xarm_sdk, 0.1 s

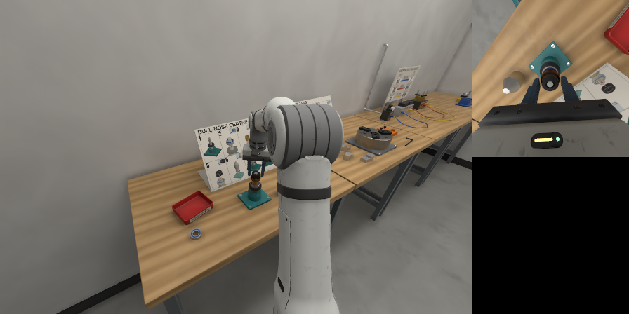R 594 -99 145, 0 0 -100, 37 93 0, 43. Camera 11 129 608, 82 -20 -53, -24 -97 0
arm.set_servo_cartesian([593.8, -98.7, 144.9, 179.9, -0.2, 158.4])
arm.set_gripper_position(329)

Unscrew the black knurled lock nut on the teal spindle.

arm.set_servo_cartesian([593.8, -98.8, 145.7, 179.9, -0.2, 129.4])
